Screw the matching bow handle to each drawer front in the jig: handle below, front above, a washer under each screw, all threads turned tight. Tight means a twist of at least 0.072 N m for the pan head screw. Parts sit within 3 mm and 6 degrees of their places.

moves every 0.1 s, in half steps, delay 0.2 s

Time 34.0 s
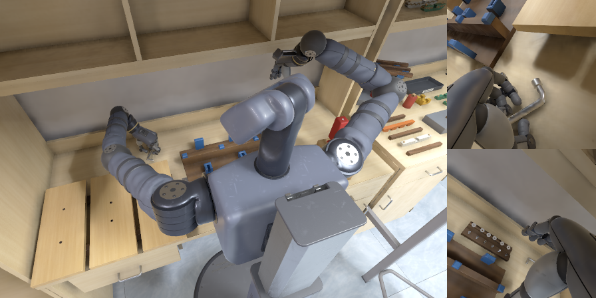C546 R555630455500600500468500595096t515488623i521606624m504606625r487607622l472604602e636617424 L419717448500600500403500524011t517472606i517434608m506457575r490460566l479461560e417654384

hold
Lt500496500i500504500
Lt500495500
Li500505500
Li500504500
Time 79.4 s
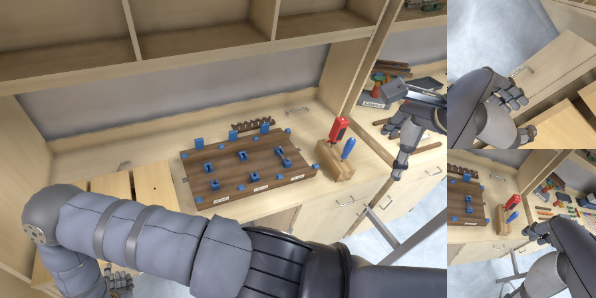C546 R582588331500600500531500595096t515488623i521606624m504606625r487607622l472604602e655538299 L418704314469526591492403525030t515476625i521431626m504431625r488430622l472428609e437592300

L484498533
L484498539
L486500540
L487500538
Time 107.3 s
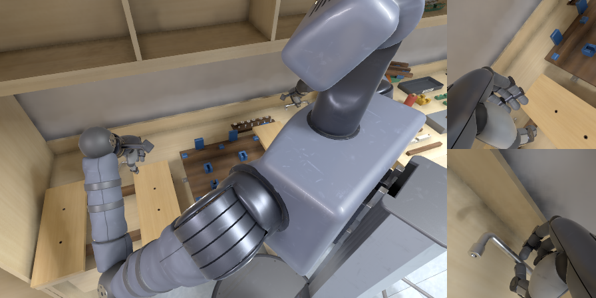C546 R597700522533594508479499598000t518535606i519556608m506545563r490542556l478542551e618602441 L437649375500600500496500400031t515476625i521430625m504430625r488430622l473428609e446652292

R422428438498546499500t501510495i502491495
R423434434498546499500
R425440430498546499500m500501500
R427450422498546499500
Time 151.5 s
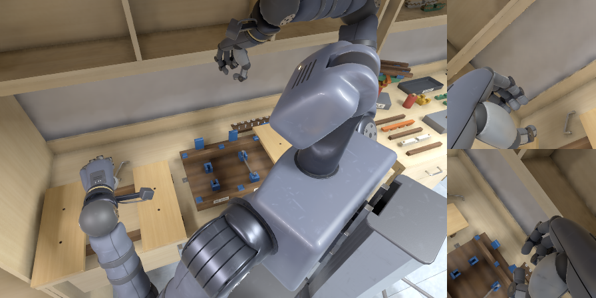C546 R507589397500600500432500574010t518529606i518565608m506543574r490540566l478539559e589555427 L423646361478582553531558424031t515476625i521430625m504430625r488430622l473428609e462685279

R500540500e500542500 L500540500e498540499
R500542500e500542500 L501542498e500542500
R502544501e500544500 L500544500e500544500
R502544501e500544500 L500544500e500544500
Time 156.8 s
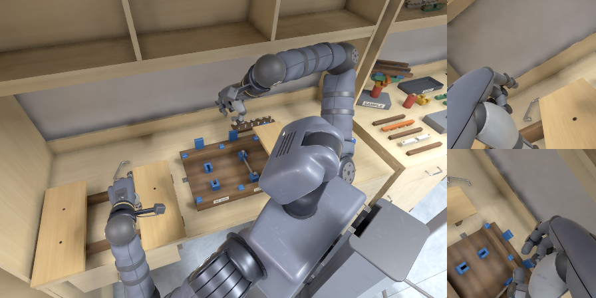C546 R507623397500600500432500574010t518529606i518565608m506543574r490540566l478539559e588590426 L430677372494584554532553421072t515512623i515394624m506456575r490460566l478461560e454717285

L553488561490512478500e452460542
L554492559483510478500e450452544
L554496557479506479500e450444544
L551502552476502481500e452440542
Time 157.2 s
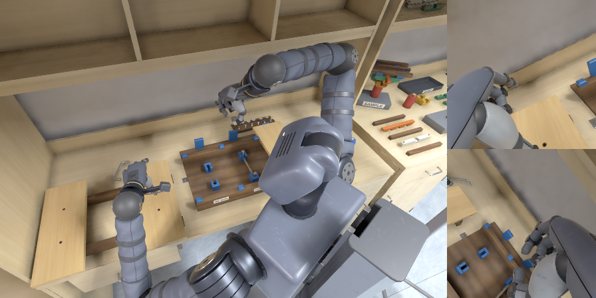C546 R507623397500600500432500574010t518529606i518565608m506543574r490540566l478539559e588591426 L441675385512587548532543415072t515512623i515394624m506456575r490460566l478461560e445710294

L545508546474498482500e453436540
L534512539471492485500e454430537
L524516532468486489500e457422533
L514520525469480493500e461418528
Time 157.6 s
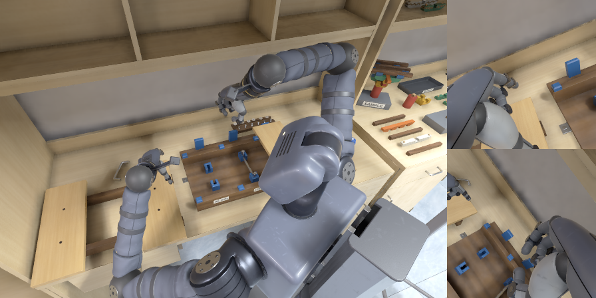C546 R507623397500600500432500574010t518529606i518565608m506543574r490540566l478539559e588590426 L452676395524592531536521409072t515512623i515394624m506456575r490460566l478461560e434697303

L499522516468472497500e464416523
L485522510469466499500e469414520
L469522506472462502500e474418511
L457520498476458505500e479416508
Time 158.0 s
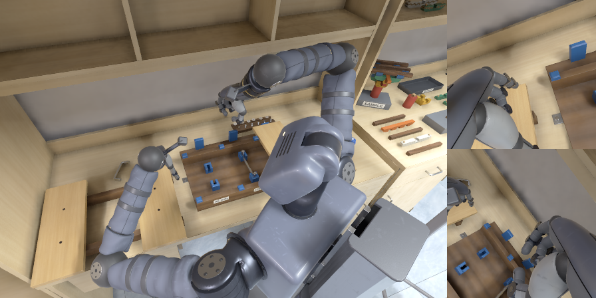C546 R507623397500600500432500574010t518529606i518565608m506543574r490540566l478539559e588590426 L453681400524596511555496416072t515512623i515394624m506456575r490460566l478461560e424676311

L448514493479454508500e482418503
L439510487483452510500e487422500
L434504483486452511500e490428493
L433500479488454513500e493434494
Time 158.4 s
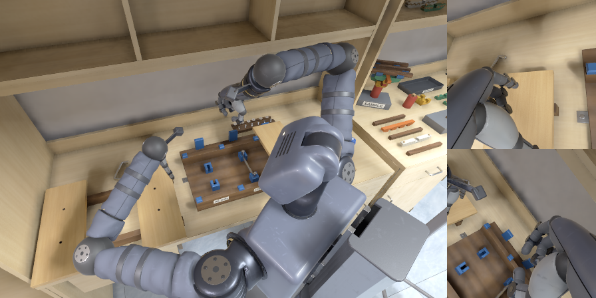C546 R507623397500600500432500574010t518529606i518565608m506543574r490540566l478539559e588590426 L444685398518598503576487437072t515512623i515394624m506456575r490460566l478461560e421663312

Re499498502 L434494477492458514500e496438493
L436492475494460513500e498446491
L441490474497464512500e500454492
L448488477497468512500e500464492
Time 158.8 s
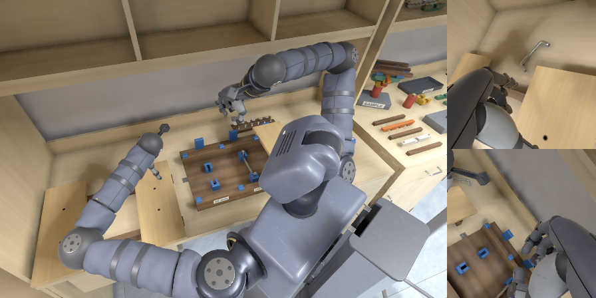C546 R507623397500600500432500574010t518529606i518565608m506543574r490540566l478539559e588590426 L427684393508600500595492469072t515512623i515394624m506456575r490460566l478461560e419645310

L458488479499474510500e502470494
L468490482500480508500e502476494
L479494488501486504500e502480494
L489496495
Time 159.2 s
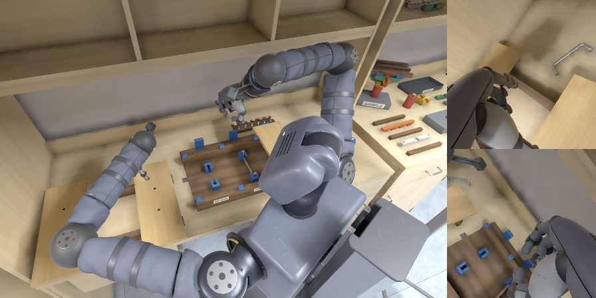C546 R507623397500600500432500574010t518529606i518565608m506543574r490540566l478539559e588590426 L418682389502600500599498487072t515512623i515394624m506456575r490460566l478461560e420640308

L496498499499498502500
hold
hold
hold
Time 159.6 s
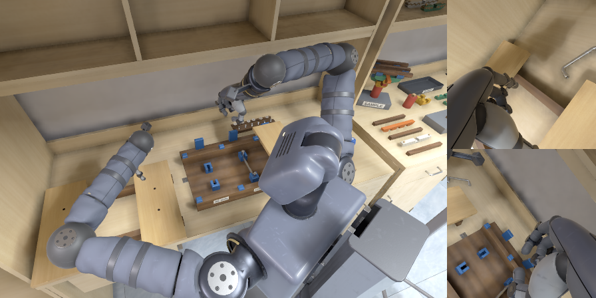C546 R507623397500600500432500574010t518529606i518565608m506543574r490540566l478539559e588591426 L416682388500600500600500492072t515512623i515394624m506456575r490460566l478461560e420637308

L484514518t500498500i500505501
L468530539t500490502i500516502
L452546559t500487501i500517497
L442554571t500487499i500514493
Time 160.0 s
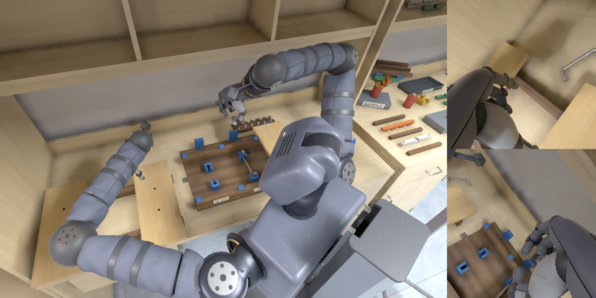C546 R507623397500600500432500574010t518529606i518565608m506543574r490540566l478539559e588591426 L413685391500600500600500492065t515509624i515401625m506456575r490460566l478461560e420639311

L439558574t500489494i501513483
L439558574t500488487i501511486e524526569
L439556574t501489484i501510491e530522569
L442552571t501489488i501509498
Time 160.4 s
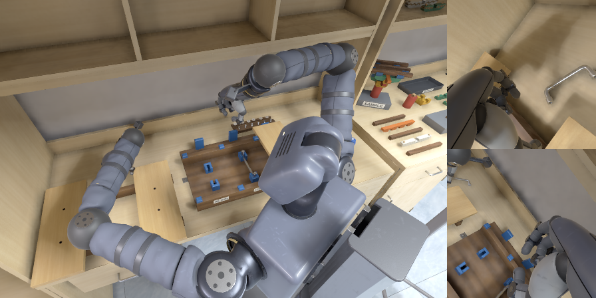C546 R507623397500600500432500574010t518529606i518565608m506543574r490540566l478539559e588591426 L400696407500600499600499492037t515492619i516422610m506456575r490460566l478461560e424645324

L452544559t501488494i500505500
L464534546t501490498i501505500
L480518525t500494499i500502499
Lt500495498i501509496m500500498r500500498l501499498
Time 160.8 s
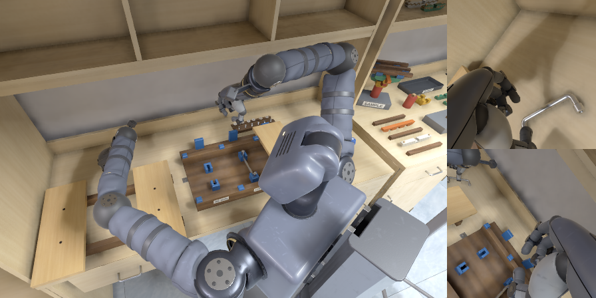C546 R507623397500600500432500574010t518529606i518565608m506543574r490540566l478539559e588590426 L390706419500600499600500492019t517477607i517430608m506456574r490460566l478461560e432651338

Lt500501500i500503500m501500500r500500499l501500500
Lt501499500
Lt501498501m500500501r500500501l500500501
L499506502t500494498i501506498m500500499r500500499l500500499
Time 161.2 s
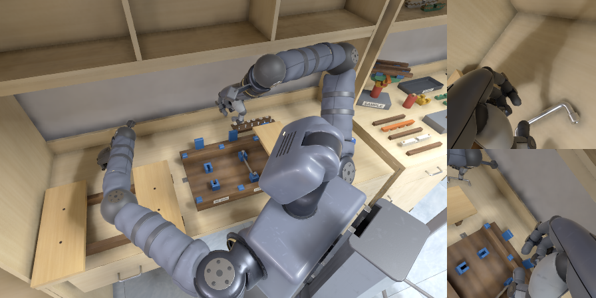C546 R507623397500600500432500574010t518529606i518565608m506543574r490540566l478539559e588590426 L389707420500600500600500492014t517474606i518435607m506456574r490460565l479461559e432651339

L501524504500502500500t500501500i500500501m499500500r500500499l500500499
L503538505t500500501i500499500r500500501l500500501
L501540504500502500500t500501501m500500501r500500501l500500501
L501534504
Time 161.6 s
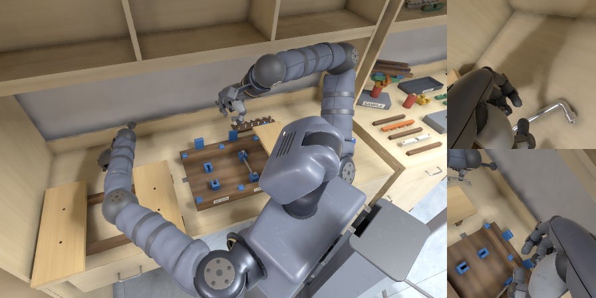C546 R507623397500600500432500574010t518529606i518565608m506543574r490540566l478539559e588590426 L389710421500600500600500491010t517472606i518437608m506456574r490460565l479461559e433652339

L501528502
L500522500
L501512498
hold
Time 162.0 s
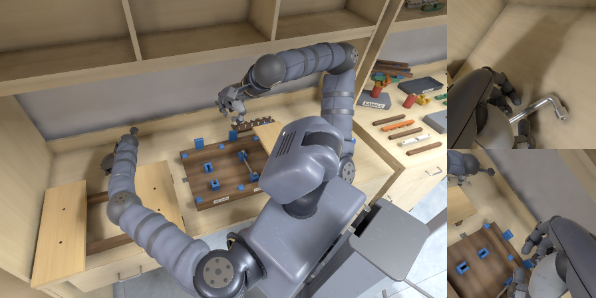C546 R507623397500600500432500574010t518529606i518565608m506543574r490540566l478539559e588590426 L389718421500600500600500491011t517472606i518435607m506456574r490460566l479461560e434657341

L500500500
Lt500495500i500504501
hold
Li500505500
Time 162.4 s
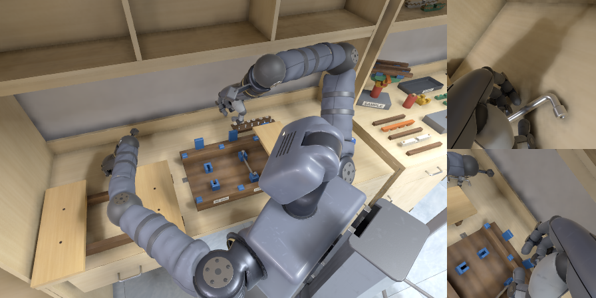C546 R507623397500600500432500574010t518529606i518565608m506543574r490540566l478539559e588590426 L389718421500600500600500491010t517471606i518435607m506456574r490460566l479461560e434657341

Li500505500
Lt500499500i500505500
Lt500498500i500505500
Lt500497500i500505500
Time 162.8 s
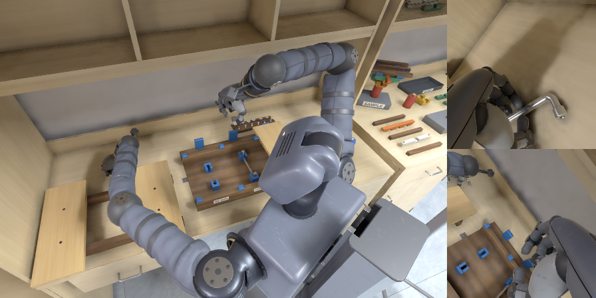C546 R507623397500600500432500574010t518529606i518565608m506543574r490540566l478539559e588590426 L389718421500600500600500491003t517467606i518441608m506456574r490460566l479461560e434657341

Lt500497500i500505500
Lt500500499i500501499
Lt501497497i501504497m500500498r500500498l500500498
Lt501494496i501506496m500500497r500500497l501500497
Lm500500497r500500497
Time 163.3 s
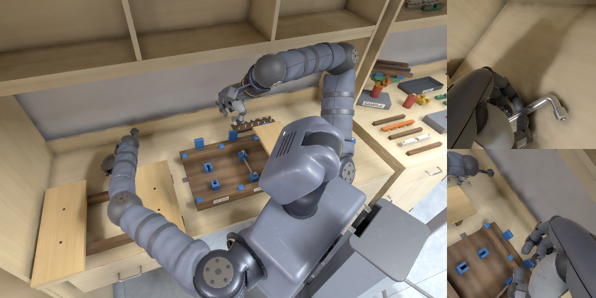C546 R507623397500600500432500574010t518529606i518565608m506543574r490540566l478539559e588590426 L389718421500600500600500491000t517466607i519444608m506456574r490460566l479461560e434657341

Lt501493497i501507497m500500497r500500497l501499497
Lm500500497r500500497
Lt501493497m500500497r500500497l500500498
Lt501492497m500500497r500500497l500500498
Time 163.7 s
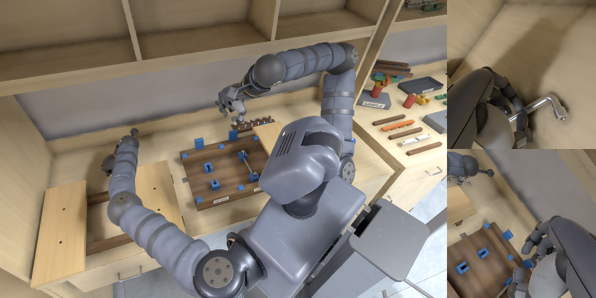C546 R507623397500600500432500574010t518529606i518565608m506543574r490540566l478539559e588590426 L389718421500600500600500491000t518465605i519445607m507456570r490460562l479460556e434657341

Lm500500497l500500498
L500496500m500500497r500499497l500499498
L500486500
L500470500i502508496m500500497l500499498
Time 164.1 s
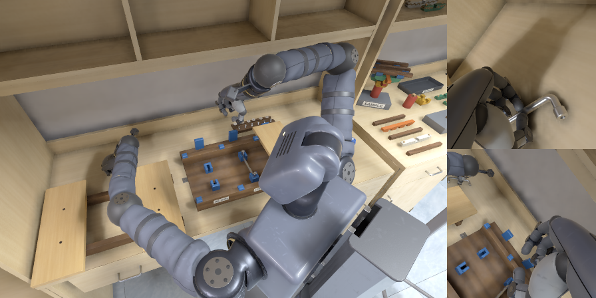C546 R507623397500600500432500574010t518529606i518565608m506543574r490540566l478539559e588590426 L389718421500600500600500491000t518464606i519445608m507456566r490460559l479460553e434657341

L502448501500502500500m500499498r499499499
L509434498500506500500e487460486
L526432497500518500500
L543438496501532498500i500508495m500500499r500499499l500499499
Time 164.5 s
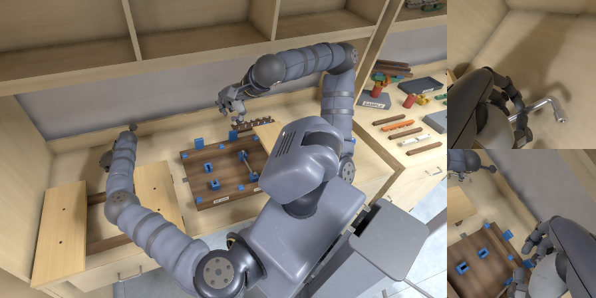C546 R507623397500600500432500574010t518529606i518565608m506543574r490540566l478539559e588590426 L390710421500600500599500490000t518464606i520445608m507456563r490459557l478459551e433655340

L562446495501544498500
L574450495500552500500
L581462492500556500500
L581470494500558500500e480486455
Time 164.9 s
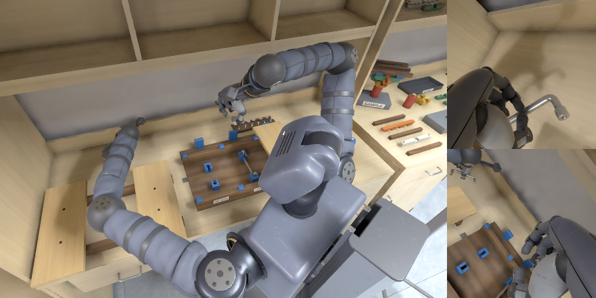C546 R507623397500600500432500574010t518529606i518565608m506543574r490540566l478539559e588590426 L402697420500600500592500460000t518464606i519445608m507455562r490458556l478458551e426646329

L581480494501558498500e484490462
L583486495499558498500e487494465
L583490495501558498500e491498474
L581492494500558500500e492500477
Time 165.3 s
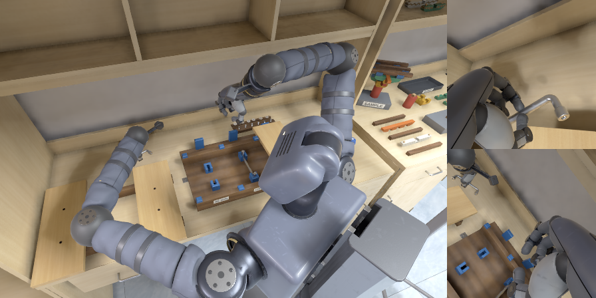C546 R507623397500600500432500574010t518529606i518565608m506543574r490540566l478539559e588590426 L419692419500600500567500426000t518464606i519445608m507455562r490458556l478458550e423644320

L581494494500558500500e494504484
L581494494501558498500e496502491
L581500494499558498500
L581498494499558498500
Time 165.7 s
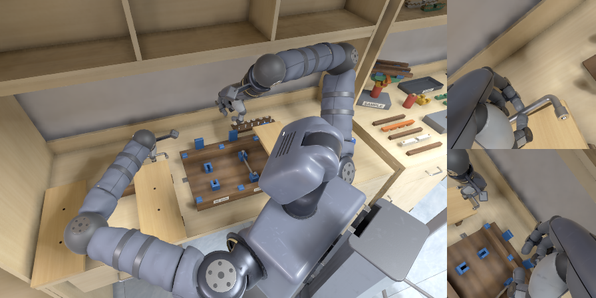C546 R507623397500600500432500574010t518529606i518565608m506543574r490540566l478539559e588591426 L435690418499600500535501406000t518464606i519445608m507455562r490458556l478458550e422644317

L581500494500558500500
L581500494500558500500
L581502494500558500500
L583502495501558498500
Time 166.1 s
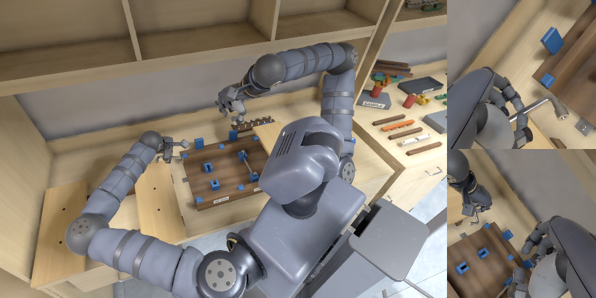C546 R507623397500600500432500574010t518529606i518565608m506543574r490540566l478539559e588591426 L452690417500600500493500400000t518464606i519445608m507455562r490458556l478458550e421646317

L581504494501558498500
L581504494500558500500e513512533
L581506494500558500500e519510543
L581510492500558500500
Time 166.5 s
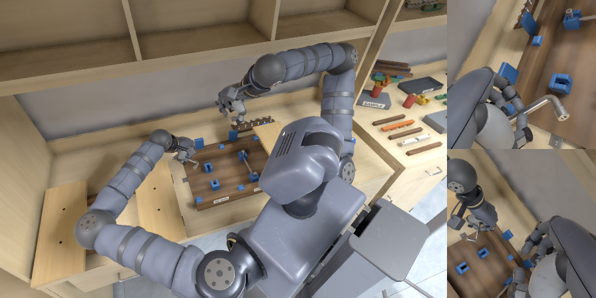C546 R507623397500600500432500574010t518529606i518565608m506543574r490540566l478539559e588591426 L469691416500600500452500412000t518464606i519445608m507455562r490458556l478458550e423649322

L581516492500558500500
L579518494500556500500
L576524495500554500500
L568528497500548500500
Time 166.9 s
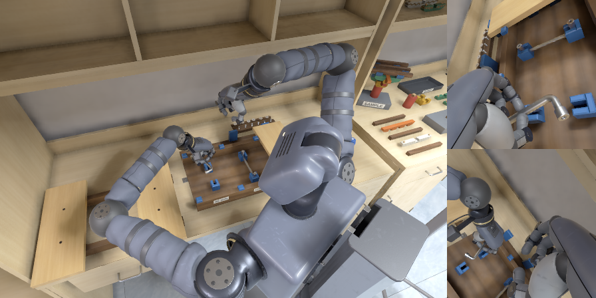C546 R507623397500600500432500574010t518529606i518565608m506543574r490540566l478539559e588591426 L487693414500600500420500440000t518464606i519445608m507455562r490458556l478458550e428653331

L547542497500532500500
L523546498500518500500e514522515
L507530498
Lt501494497i502508494r500499500
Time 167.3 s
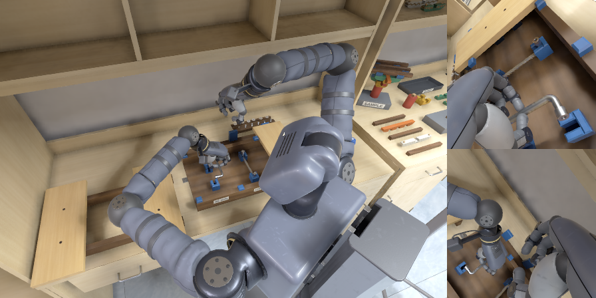C546 R507623397500600500432500574010t518529606i518565608m506543574r490540566l478539559e588591426 L499702414500600500406500467000t518464606i519445608m507455562r490458556l478458550e435660341

hold
L500498500
L500502500
L502516501500502500500
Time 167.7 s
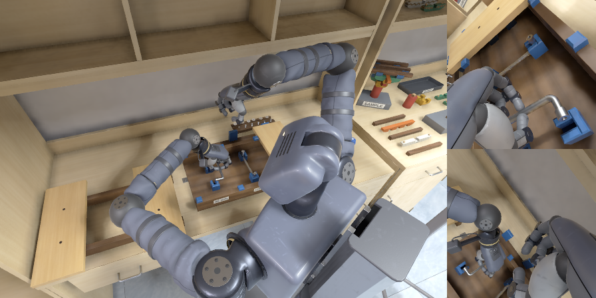C546 R507623397500600500432500574010t518529606i518565608m506543574r490540566l478539559e588591426 L499703413500600500405500468000t518464606i519445608m507455562r490457556l478458550e435660341

L502528501t500494498i501507496
L501530502498502499500t500495498
L501528502498502499500
L500528500500502500500
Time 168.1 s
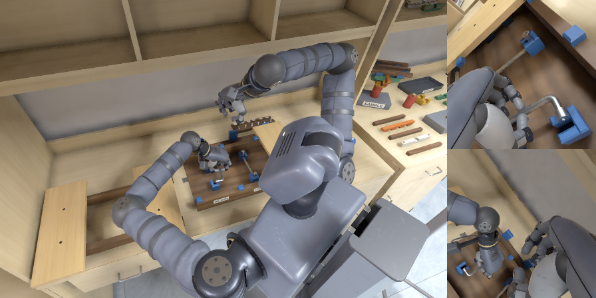C546 R507623397500600500432500574010t518529606i518565608m506543574r490540566l478539559e588591426 L499707414500600500405500469000t518464606i520445608m507455562r490457556l478458550e435662341

L499526498
L496522499
L494518498
hold
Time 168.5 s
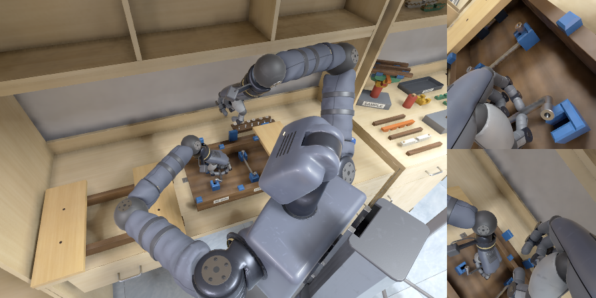C546 R507623397500600500432500574010t518529606i518565608m506543574r490540566l478539559e588591426 L499713414500600500405500470000t517464606i520445609m507455562r490457556l478458550e436665341

hold
L498506499t502497501i501508495
hold
R500500500 Lt501498501i500507495
